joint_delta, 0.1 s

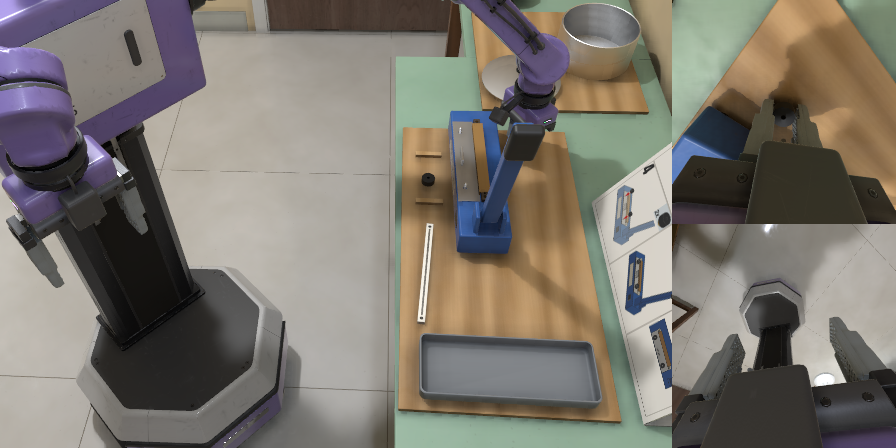R joints 170 25 32 117 -5 -82 65, 395 -153 371, 0 0 -100, 0 -100 0, 94. L joints 109 34 -26 65 34 -50 33, 449 616 29, 0 0 -100, 97 -25 0, 23. Torso joints 758. Base. Camera 916 -250 957, -48 41 -78, 67 74 -3

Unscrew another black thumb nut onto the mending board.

L499500500499500500500515 B500500500
